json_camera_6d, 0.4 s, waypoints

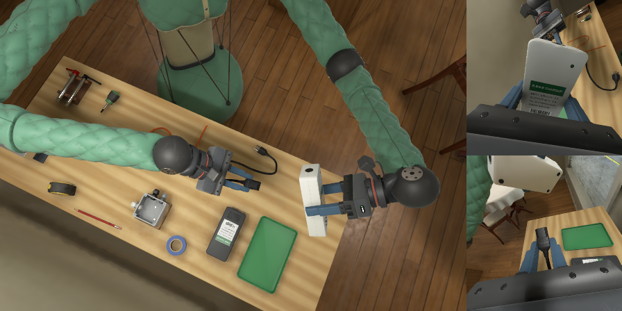R 32 70 796, 81 34 47, -29 94 -18, 23. L 187 106 719, -88 20 43, 31 -44 84, 70. Camera 1041, 0 -27 -96
{"right": {"position": [0.032, 0.070, 0.796], "rotation": [0.503, -0.004, -0.864, -0.293, 0.940, -0.175], "gripper": 0.023}, "left": {"position": [0.187, 0.106, 0.719], "rotation": [-0.361, -0.876, -0.320, 0.313, -0.437, 0.843], "gripper": 0.070}}

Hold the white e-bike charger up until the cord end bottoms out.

{"right": {"position": [0.038, 0.068, 0.776], "rotation": [0.457, -0.099, -0.884, -0.164, 0.967, -0.194], "gripper": 0.000}, "left": {"position": [0.179, 0.081, 0.691], "rotation": [-0.226, -0.809, -0.543, 0.122, -0.576, 0.808], "gripper": 0.060}}
